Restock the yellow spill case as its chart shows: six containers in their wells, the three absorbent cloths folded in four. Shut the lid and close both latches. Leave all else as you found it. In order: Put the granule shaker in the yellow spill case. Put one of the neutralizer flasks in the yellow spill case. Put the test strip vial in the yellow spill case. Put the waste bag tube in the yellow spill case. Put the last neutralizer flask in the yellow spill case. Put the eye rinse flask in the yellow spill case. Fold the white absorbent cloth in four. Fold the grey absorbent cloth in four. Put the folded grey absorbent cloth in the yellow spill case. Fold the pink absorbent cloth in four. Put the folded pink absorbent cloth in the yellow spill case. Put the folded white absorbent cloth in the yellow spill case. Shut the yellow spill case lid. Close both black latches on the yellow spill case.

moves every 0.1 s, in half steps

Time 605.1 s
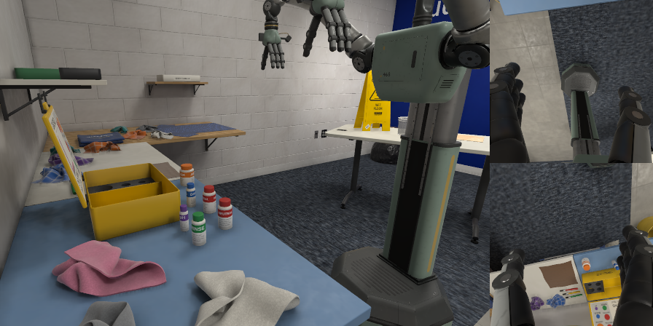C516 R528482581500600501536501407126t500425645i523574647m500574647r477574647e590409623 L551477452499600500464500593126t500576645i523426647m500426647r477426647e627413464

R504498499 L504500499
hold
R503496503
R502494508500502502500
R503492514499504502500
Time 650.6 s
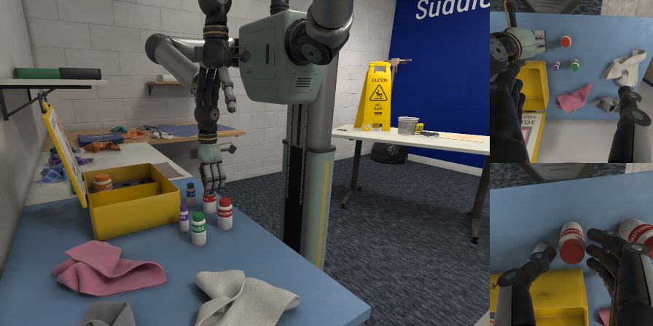C516 R470582462500600500551500414038t500471645i523528646m500527647r477527647e427473508 L482513428500600500549500413126t500576645i523426647m500426647r477426647e539427385

Rt500505500i500495500m500495500r500495500
Rt500505500i500495500m500495500r500495500
Rt500505500i500495500m500495500r500495500
Rt500505500i500495500m500495500r500495500
R501498504t500499500i500495500m500501500r500495500
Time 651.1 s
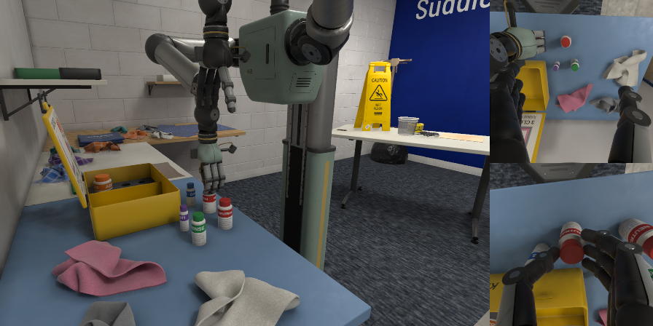C516 R470582462500600500551500414029t500476645i523520646m500523647r477520646e427473508 L482513428500600500549500413126t500576645i523426647m500426647r477426647e539427385

Rt500499500i500495500r500495500
Ri500495500m500500499r500495500
Ri500495500r500495500
Ri500495500r500495500
Ri500495500r500495500
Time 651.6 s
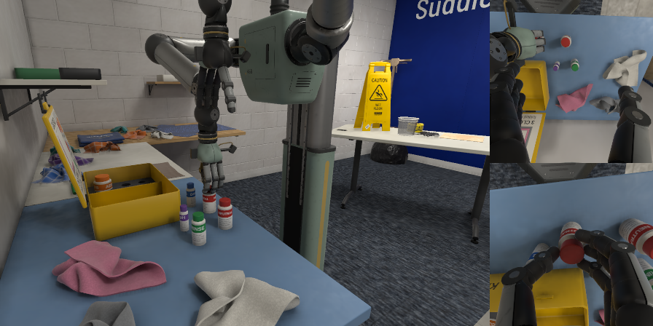C516 R470582463500600500551500414031t500475645i523513647m500524646r477513647e427473508 L482513428500600500549500413126t500576645i523426647m500426647r477426647e539427385

Ri500495500r500495500
Ri500495500r500495500
Ri500495500r500495500
Ri500495500r500494500
Rt500503499i500500499m500499500r500499499
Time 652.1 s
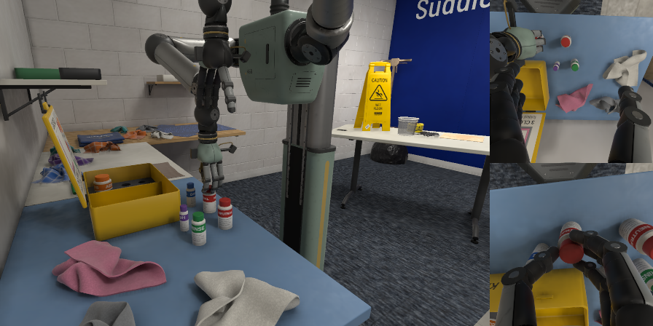C516 R470582463500600500551500414031t500475645i523506647m500524646r477507647e427473508 L482513428500600500549500413126t500576645i523426647m500426647r477426647e539427385

Rt500507498i500499499m500497500r500498498
hold
Rm500497499
Rt500506498i500499499m500495498r500498499
Rt500507498i500498499m500494498r500497499
hold
Rt500507498
R500496502m500493498
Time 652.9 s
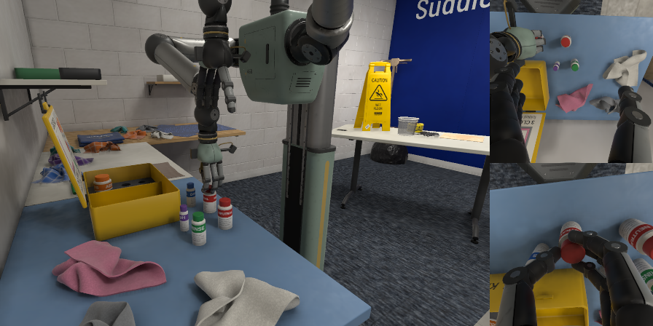C516 R470582463500600500551500414028t500478644i523505645m500524646r477506645e427473508 L482513428500600500549500413126t500576645i523426647m500426647r477426647e539427385

R500488502e500486500 L502500500
R499476502 L505500495e509494504
R499460502 L506498490e513484503
R496446501498500499500 L507498488e513488501
R491438504t500508497i500498499m500492498 L511500485e516498500
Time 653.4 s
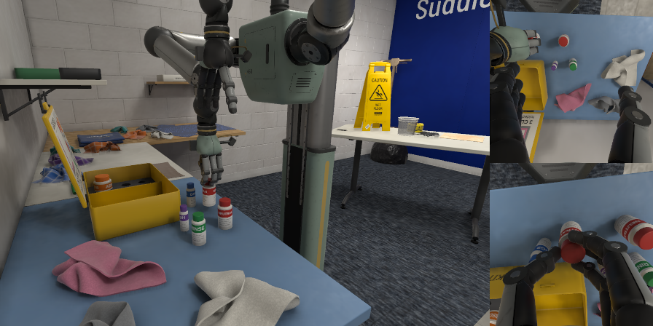C516 R470574462500600500551500414028t500479644i523505645m500524646r477505645e426466509 L483513426500600500549500413126t500576645i523426647m500426647r477426647e542425385

R482430504t500509497i500497499m500491498r500498499 L510500481500498500500e520498499
R476430504t500511497m500490498r500497499 L510500479e520496499
R468432503t500510497 L511500479e520498499
R460438505m500488497 L511498479
R454444507t500509497i500499500m500486496 L510498479
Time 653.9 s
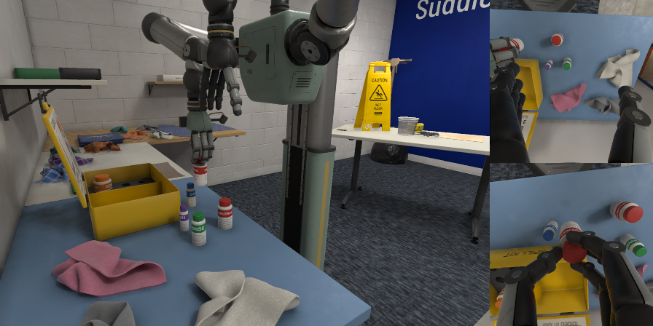C516 R462557463500600499551499414027t500480644i523502644m500525647r477504645e423454517 L485514419500600501550501413126t500576645i523426647m500426647r477426647e549425385

R446452506 L510500479498498500500
R440464506 L510500479
R432478510 L511500479
R429488511 L511500479
R430496510 L510500481
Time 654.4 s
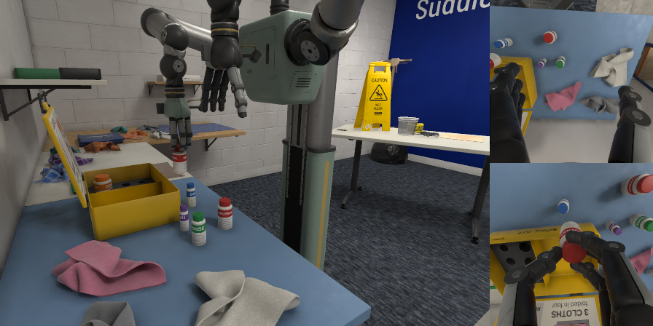C516 R445548464501600499551499414027t500480644i523502644m500525647r477504645e418449528 L488514413500600500550500414126t500576645i523426647m500426647r477426647e554429382

R429500511 L510500479
R429502513 L511500479
R429500511 L512502481
R429500511m500485496r500499501e496496517 L512502481e512504499
R429500513 L511502479500498500500
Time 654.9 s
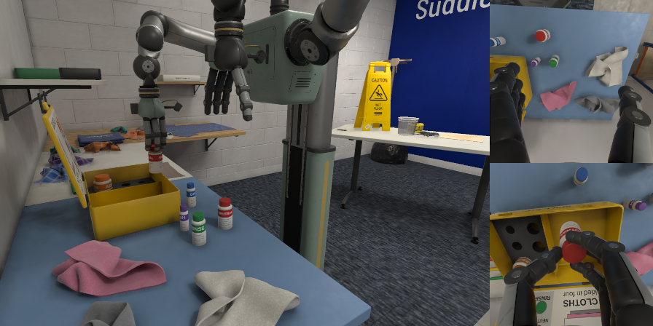C516 R425549467501600500551499414027t500480644i523502644m500525647r477504645e416449535 L491515406500600500550500414126t500576645i523426647m500426647r477426647e559432381

R429500513 L510500481
R429500511 L510500481
R429502511 L511502479
R429500511 L511504479
R430500510 L512502481
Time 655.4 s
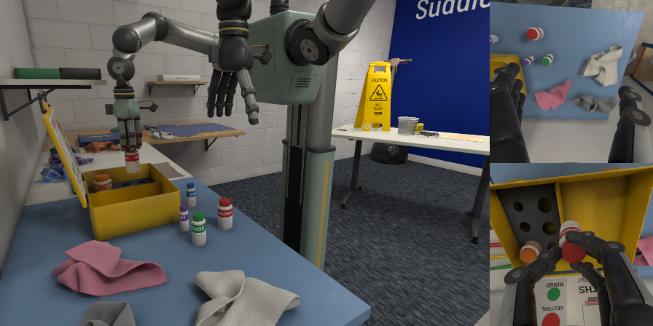C516 R405550469501600500551499414027t500480644i523502644m500525647r477503646e415450538 L493516400500600501551501414126t500576645i523426647m500426647r477426647e563435380

R430500510 L512502481
R431504512 L512502481
R431508512e503508485 L510502481
R437522511e502518481 L510502481
R447534510e501528477 L512502481
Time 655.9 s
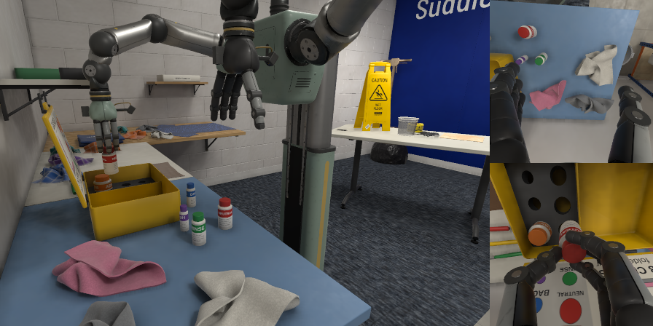C516 R386553472501600500551499414027t500480644i523502644m500525647r477503646e415453536 L496517394500600500551501414126t500576645i523426647m500426647r477426647e567438379

R467546508t500510497m500485495 L510502483
R483548508 L509502486
R491538506499500502500 L508500490
R495526505 L505500495
R499512504 L504498499
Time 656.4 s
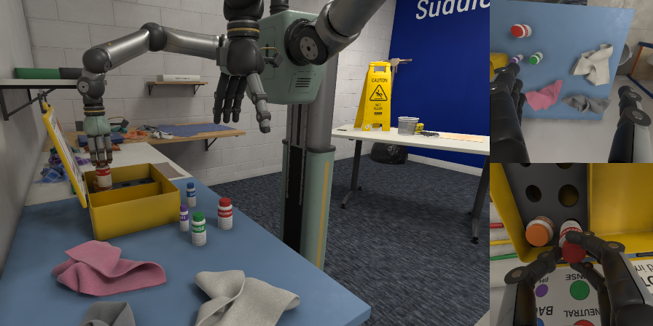C516 R381564473500600500551500414027t500480644i523502644m500525647r477503646e414460533 L498518389500600500551501414126t500576645i523426647m500426647r477426647e570439379

L502498501
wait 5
L501498504
hold
hold
R500502502 L501496504
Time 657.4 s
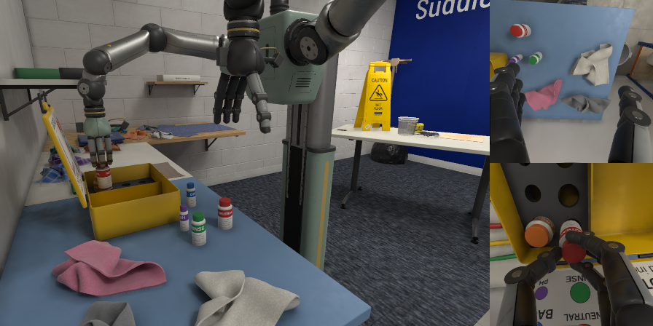C516 R381564473500600499551500414027t500480644i523502644m500525647r477503646e414460533 L498518389500600500551500414126t500576645i523426647m500426647r477426647e570438379

R500506502
R500508502498500500500 L501498504
R499508504496500501500i500501501m500484495
R499510504
R499510504498500500500
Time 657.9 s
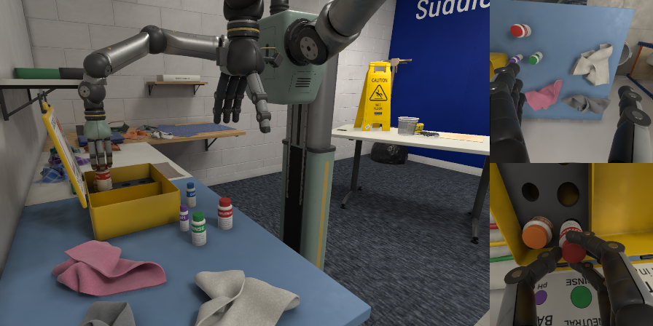C516 R380567473500600498551498414027t500480644i523502645m500525647r477503646e414462534 L498518389500600500551500414126t500576645i523426647m500426647r477426647e570438379

R500510502
R500508502498500500500
R500508502
R501508504
R501510504
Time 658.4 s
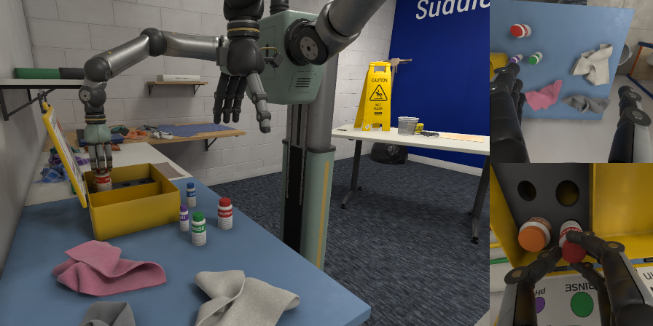C516 R380570473500600497551498414027t500480644i523502645m500525647r477503646e413464534 L498518389500600500551500414126t500576645i523426647m500426647r477426647e570438379

R501510504
R501510504
R500510502
R502510501
R502508501
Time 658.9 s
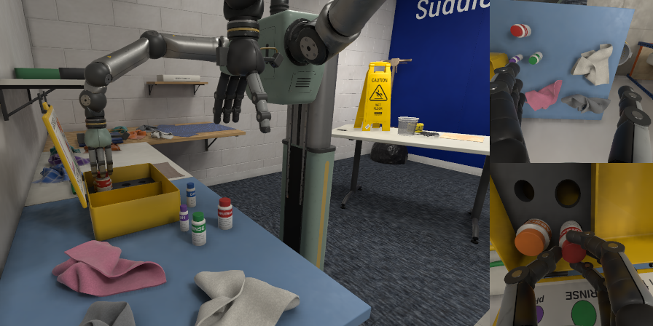C516 R380573473500600497551498414027t500480644i523502645m500525647r477503646e413466533 L498518389500600500551500414126t500576645i523426647m500426647r477426647e570438379

R503508503i500499500r500501501
R501510504
R501510504
R500510502
R500508502r500500499
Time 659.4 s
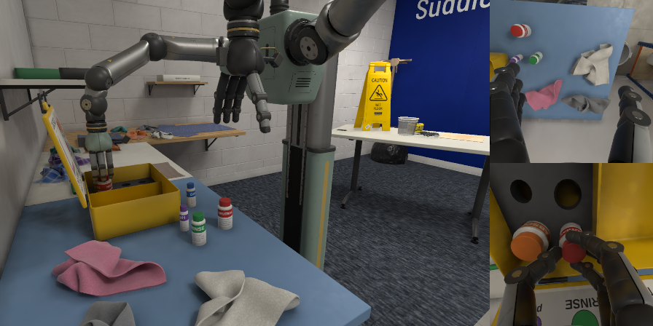C516 R380577473500600497551498414027t500480644i523502645m500525647r477504647e414469533 L498518389500600500551500414126t500576645i523426647m500426647r477426647e570438379

R502508501
R503510503
R501510504
R501510504
R502508501
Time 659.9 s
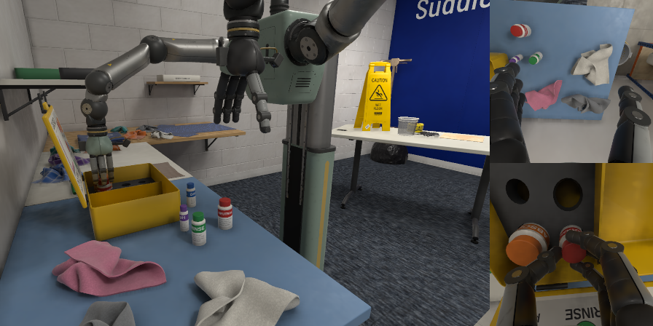C516 R380580473500600497551498414027t500480644i523502645m500525647r477503646e414471532 L498518389500600500551500414126t500576645i523426647m500426647r477426647e570438379

R500508502
R500504502
hold
R503498503
Rr500501501
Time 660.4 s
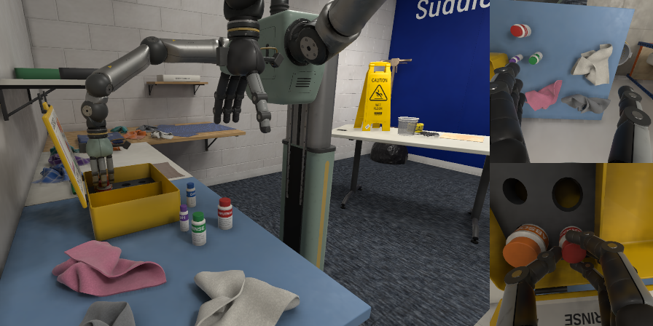C516 R380581473500600497551498414027t500480644i523502645m500525647r477503646e414472532 L498518389500600500551500414126t500576645i523426647m500426647r477426647e570438379

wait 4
Rt500506498m500491497
Rt500501500m500499500r500501500
Rt500499500i500501500m500501500
hold
Rt500499500i500502500r500502500
Rt500499500i500502500m500501500
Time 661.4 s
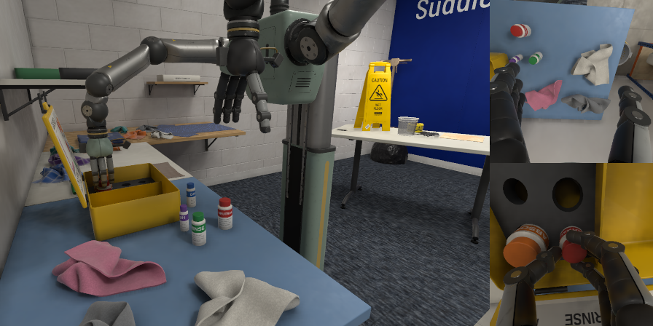C516 R380581473500600497551498414031t500478645i523503645m500527647r477504646e414472532 L498518389500600500551500414126t500576645i523426647m500426647r477426647e570438379

Rt500495500i500506500m500504500r500506500
Rt500491500i500515501m500508499r500515501
Rt500489500i500520501m500511499r500522500
Rt500492500i500527500m500509499r500525499
Rt500497500i500519500m500502500r500517500
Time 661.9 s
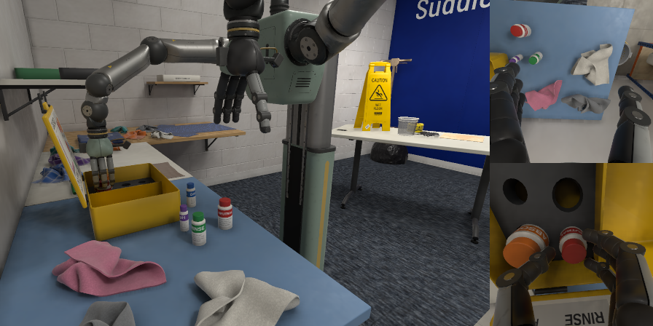C516 R380581473500600497551498414053t500468645i523527646m500538646r477528645e414472532 L498518389500600500551500414126t500576645i523426647m500426647r477426647e570438379

Ri500507500m500497500r500505500
Rt500502500i500499501m500495500r500498501
Ri500497501m500496500
Rt500502500i500497501m500497500
Rm500497500
Ri500499500m500497500
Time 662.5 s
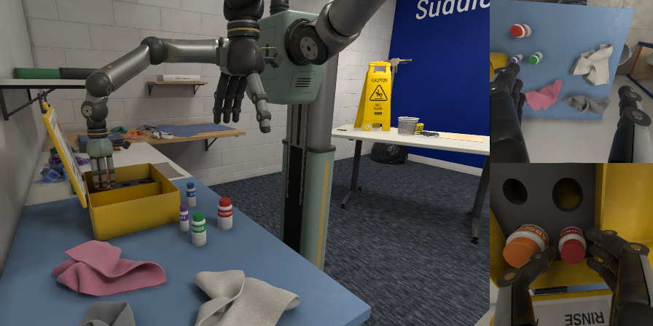C516 R380581473500600497551498414045t500470645i523528647m500533646r477528646e414472532 L498518389500600500551500414126t500576645i523426647m500426647r477426647e570438379

Rm500496500
hold
Rm500497500
hold
hold
R501486504t500502500i500498500m500497500r500498500
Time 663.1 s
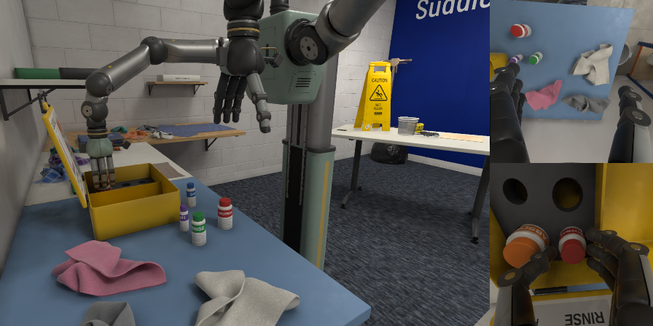C516 R380581473500600497551498414041t500470645i523528647m500528647r477528646e414472532 L498518389500600500551500414126t500576645i523426647m500426647r477426647e570438379

R501472504t500503500m500499500r500499500
R500454502t500501500m500499500
R504444501t500503500i500498500m500499500r500499500
R516436496500504500500t500507498i500496499m500496499r500496499
R533440490500508500500t500501500i500501500m500499500r500499500
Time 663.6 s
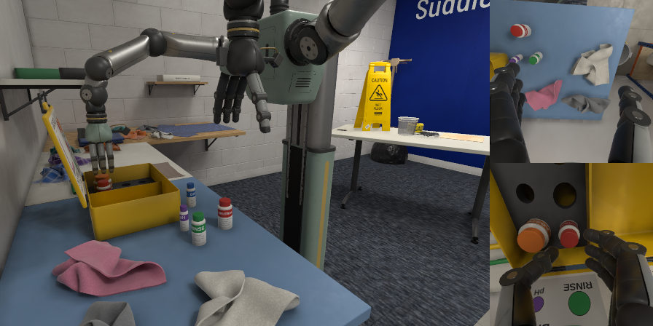C516 R382567471499600497549498413032t500475644i523524646m500525646r477525646e413464535 L498518389500600500551500414126t500576645i523426647m500426647r477426647e570438379

R553458479502514500500t500499500i500501500
R569480470502518500500t500497501
R576492466501520498500
R574492466501520498500e510498473
R573490469502520500500
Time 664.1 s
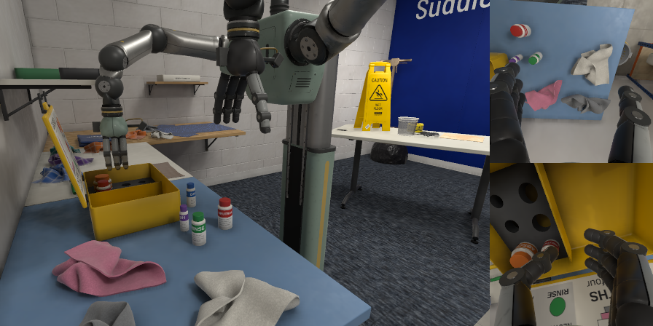C516 R400562462499600498533499406035t500473645i523525646m500526646r477526646e414461532 L498518389500600500551500414126t500576645i523426647m500426647r477426647e570438379

R577490468502520500500
R575492468501520498500
R576492466501522498500
R572494467502522500500e521502456
R576498464500522500500e526488453
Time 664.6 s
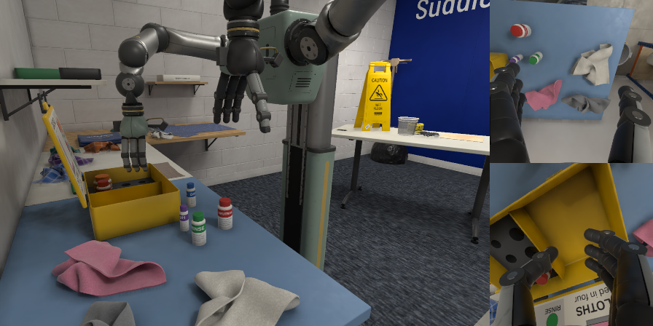C516 R420561453500600500514500401035t500473645i523525646m500526646r477526646e418462523 L498518389500600500551500414126t500576645i523426647m500426647r477426647e570438379

R575502462500522500500e528492452
R571504463500522498500
R571504463500522498500
R571504463500522500500e532508451
R573506462500522500500e539496448
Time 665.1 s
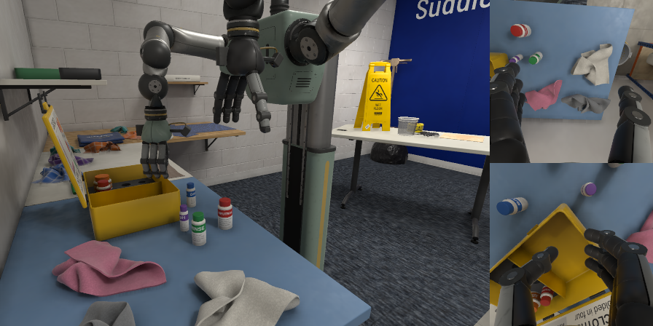C516 R440562441500600500493500400035t500473645i523525646m500526646r477526646e426462510 L498518389500600500551500414126t500576645i523426647m500426647r477426647e570438380

R571508463500522500500e542500449
R569510463500524500500
R562514467500522500500
R544530477498514500500
R526544488
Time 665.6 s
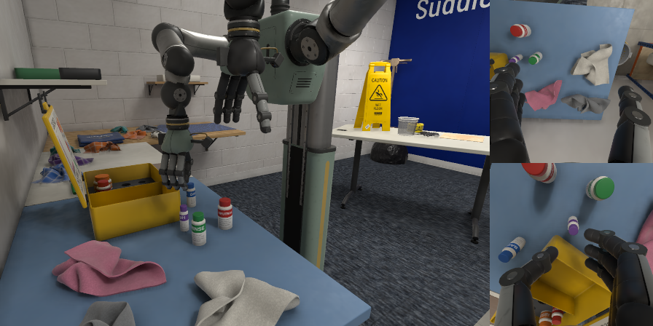C516 R455568432499600500475500403035t500473645i523525646m500526646r477526646e436466498 L498518389500600500551500414126t500576645i523426647m500426647r477426647e569438380

R510542498
R502530501500500498500
R500514502
hold
hold
R501506504t500502500i500499500m500499500r500499500
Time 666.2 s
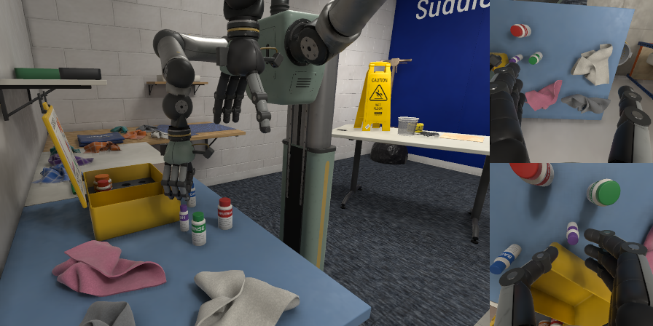C516 R456574432500600500475500403035t500473645i523525646m500526646r477526646e437471497 L498518389500600500551500414126t500576645i523426647m500426647r477426647e570438380

R501514504t500501500i500499500m500499500r500500501
R500522502t500505499i500498500m500498500r500498500
R500524502t500502500m500498500
R500528502500500502500t500503499r500498499
R500528502t500508498i500496499m500496499r500495499
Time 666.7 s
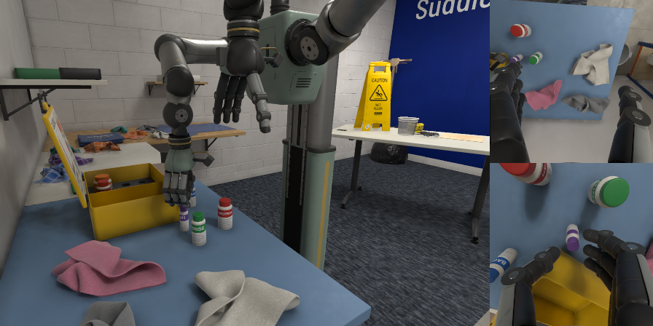C516 R456580432500600500475500403030t500476644i523524646m500523646r477524646e438475496 L498518389500600500551500414126t500576645i523426647m500426647r477426647e569438380

R500522502t500501500i500500501m500500501r500500501
R500516502t500498501i500500501m500500501r500500501
hold
hold
hold
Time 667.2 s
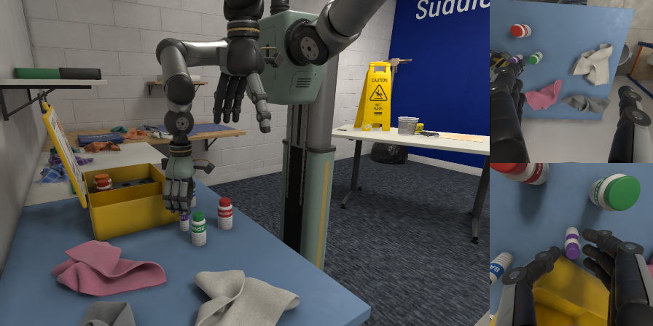C516 R456584431499600500475500403029t500476645i523523647m500523647r477523647e440478495 L498518389500600500551500414126t500576645i523426647m500426647r477426647e569438380

hold
Rt500503500i500495499m500495499r500496499
Rt500505500i500494500m500494500r500494500
Ri500494500m500494500
Rt500505500i500495500m500495500r500495500
Rt500505500i500494500m500494500r500495500
Rt500505500i500494500m500494500r500495500
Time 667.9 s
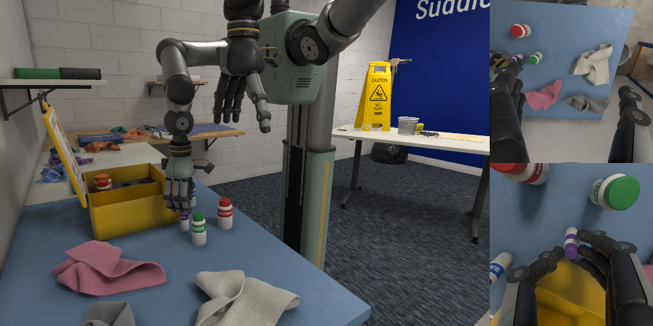C516 R456584431499600500475500403016t500482645i523515647m500516647r477516647e439478495 L498518389500600500551500414126t500576645i523426647m500426647r477426647e569438380

Rt500499500i500494500m500499500r500495500
Rt500499500i500494500r500494500
R501500504i500494500r500494500
Ri500494500r500494500
Rt500501499i500499499m500498499r500497499
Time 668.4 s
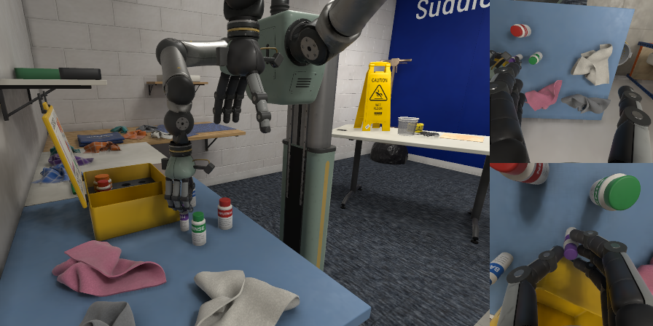C516 R456584432499600500475500403017t500481645i523506647m500515647r477508647e439478495 L498518389500600500551500414126t500576645i523426647m500426647r477426647e569438380

Rt500505499i500499499m500496499r500499499
Rt500507498i500499499m500495499r500499499
Rt500505498r500500499
Rm500494498
Rt500504499
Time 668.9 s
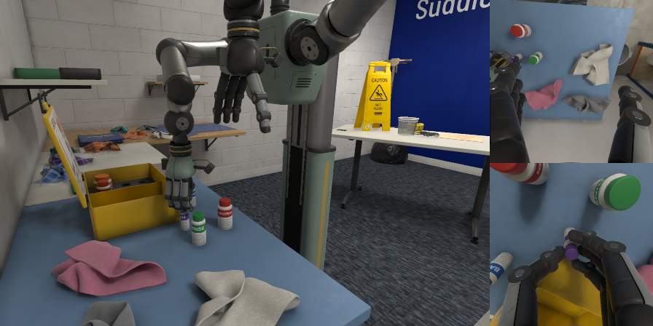C516 R456584432499600500475500403015t500483644i523505646m500516648r477506645e439478495 L498518389500600500551500414126t500576645i523426647m500426647r477426647e569438380

Ri500499499
Rr500499501
Rm500493498
R500492502i500499500r500499500
R500482502t500505498
R501466504e498476499
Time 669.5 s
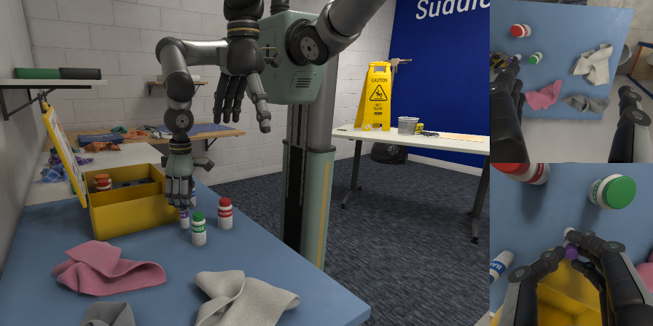C516 R456582431499600500475500403014t500483645i523503645m500515648r477505646e439477495 L498518389500600500551500414126t500576645i523426647m500426647r477426647e569438380

R501452504e496466501
R501440504m500492497e495462503
R501432506500500498500r500499500
R494428510
R484430520t500505499i500499500
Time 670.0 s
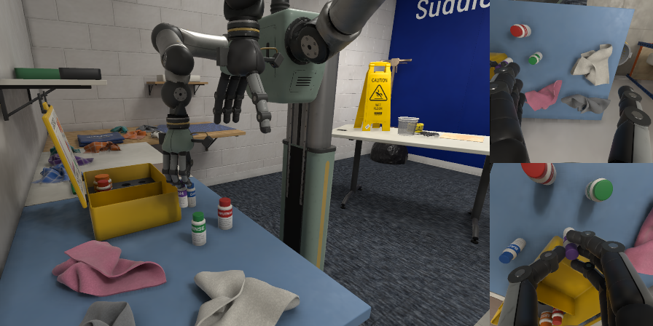C516 R455565433500600499475499403014t500484644i523503645m500515648r477504646e436466498 L498518389500600500551500414126t500576645i523426647m500426647r477426647e569437379

R477438532t500506498e476450530
R467448543m500491497e476442537
R460456550e471452544
R459462553e468466549
R457470555t500507498
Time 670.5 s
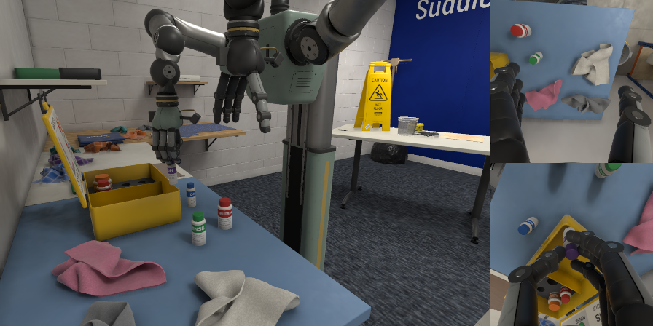C516 R445552444500600499475499403014t500484645i523502645m500515648r477504645e428454510 L498518389500600500551500414126t500576645i523426647m500426647r477426647e570438380

R456480559i500499500
R454488560r500499500
R457496561m500490496r500499499
R457500561i500499499m500489496
R457500561e476490557
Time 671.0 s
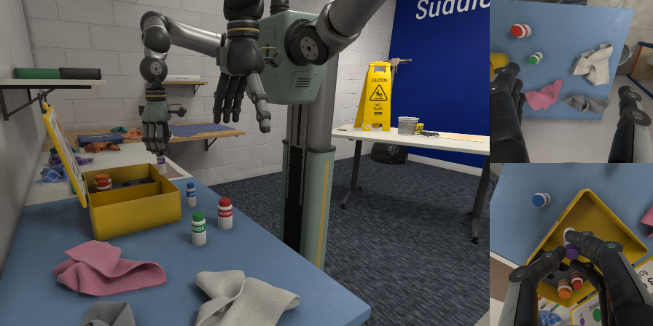C516 R433551461500600500475500403013t500484645i523501645m500515648r477503645e418452526 L498518389500600500551500414126t500576645i523426647m500426647r477426647e570438380

R457500561t500508497r500499500
R455500564
R455500562
R455500562m500488496
R455500562
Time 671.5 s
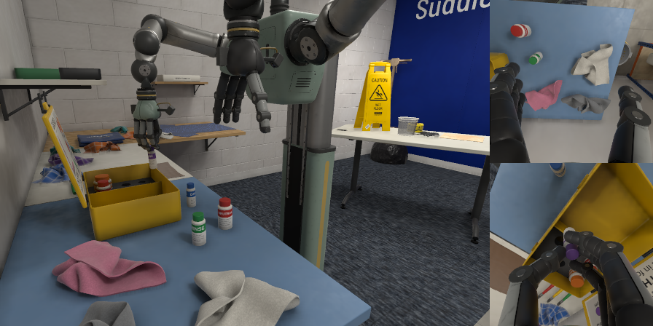C516 R421551477501600500475500403013t500485645i523500644m500516648r477502645e413450543 L498518389500600500551500414126t500576645i523426647m500426647r477426647e570438379

R457500561e491496558
R457500561e494492555
R455500564
R457500561
R457502561
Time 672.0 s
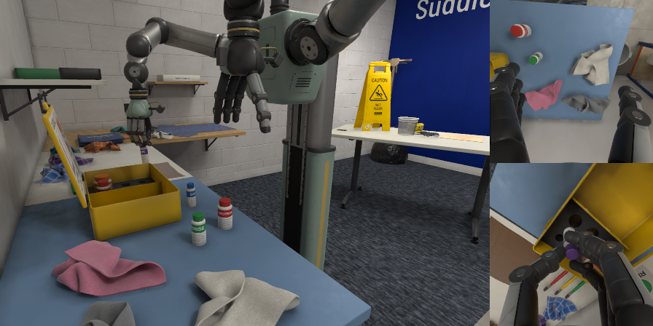C516 R409552493501600500475500403013t500485645i523500644m500516648r477502645e411450560 L498518389500600500551500414126t500576645i523426647m500426647r477426647e570438379

R458510559500500502500
R462524556
R470536546
R481546531
R490544519
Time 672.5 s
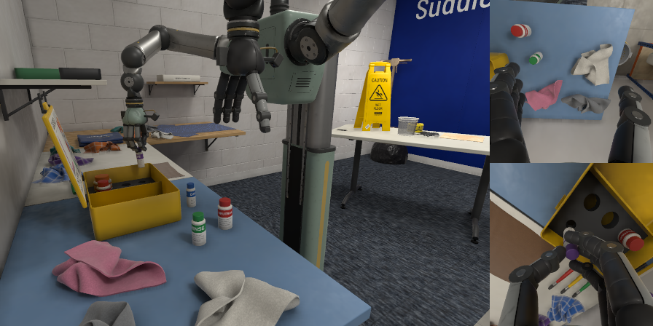C516 R400561505500600500475500403013t500485645i523500644m500516648r477502645e411455570 L498518390500600500551500414126t500576645i523426647m500426647r477426647e570438379

R494534512
R497520507
hold
hold
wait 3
R502498500
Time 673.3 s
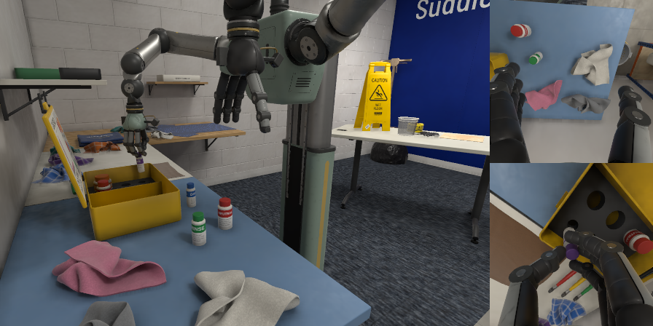C516 R400564506500600500475500403013t500485645i523500644m500516648r477502645e410458570 L498518389500600500551500414126t500576645i523426647m500426647r477426647e570438379

hold
hold
hold
R502502501498500500500
R502506501
R502508501496500501500
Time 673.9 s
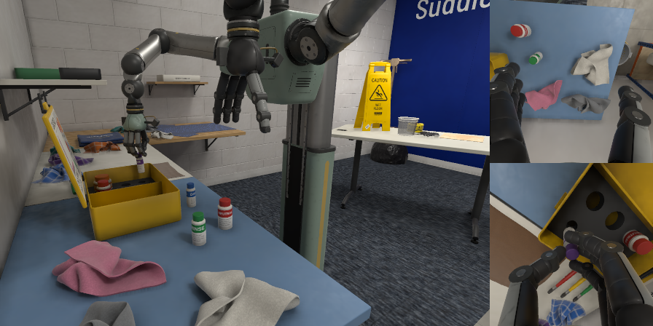C516 R400565506500600499475499403013t500485645i523500644m500516648r477502645e410458571 L498518389500600500551500414126t500576645i523426647m500426647r477426647e570438379

R502510501
R502510501497500503500t500507498m500487495
R502510501
R502510501496500501500
R502510501
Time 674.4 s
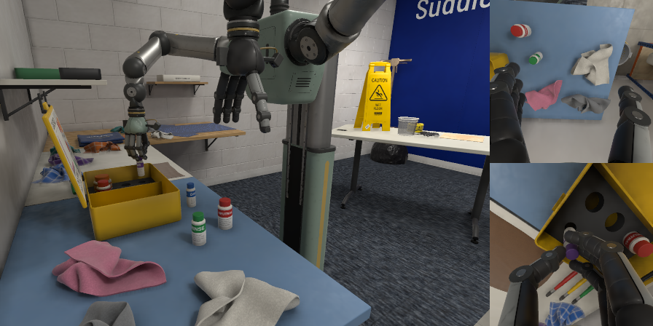C516 R400568505499600497475496403013t500484645i523500644m500515648r477502645e410460572 L498518389500600500551500414126t500576645i523426647m500426647r477426647e570438379

R502510501497500503500
R502508501
R502510501498500500500
R502510501498500500500
R500510502
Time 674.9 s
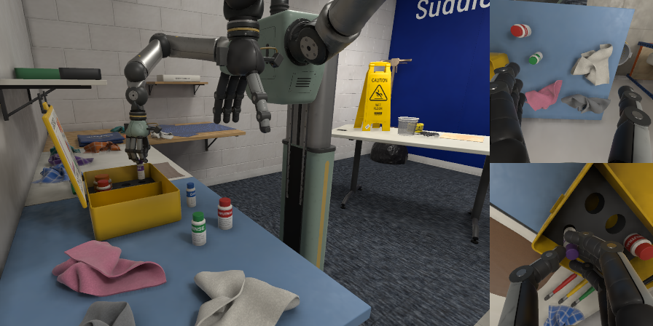C516 R401571505497600495475494403013t500484645i523500644m500515648r477502645e410462573 L498518389500600500551500414126t500576645i523426647m500426647r477426647e570438379

R500510502
R502510501
R502510501
R500510502
R500510502
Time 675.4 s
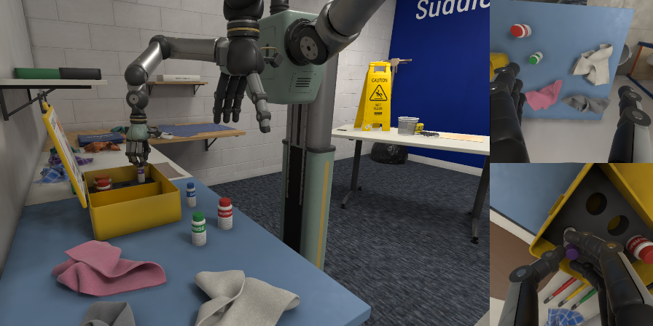C516 R400574505497600495475494403013t500484645i523500644m500515648r477502645e410464573 L498518389500600500551500414126t500576645i523426647m500426647r477426647e570438379

R502510500
R502510500
R500510502
R500510502
R502510501
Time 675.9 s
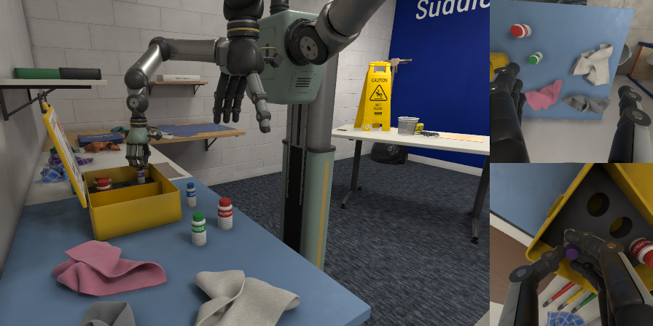C516 R400578505497600495475494403013t500484645i523500644m500515648r477502645e409466572 L498518389500600500551500414126t500576645i523426647m500426647r477426647e570438379

R502510501
R500510502
R500510502
R500510502
R502510501
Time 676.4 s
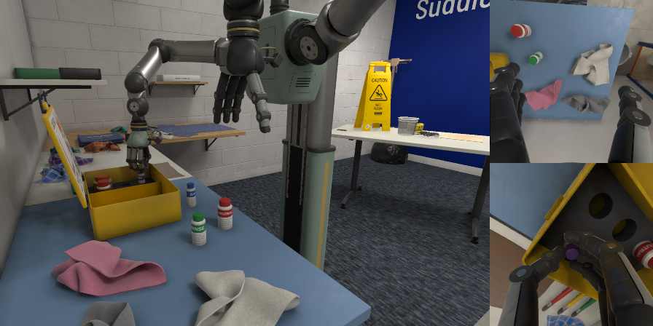C516 R400581505497600495476494403013t500484645i523500644m500515648r477502645e409468571 L498518389500600500551500414126t500576645i523426647m500426647r477426647e570438379

R502510501
R500510502
R500510502
R502508501
hold
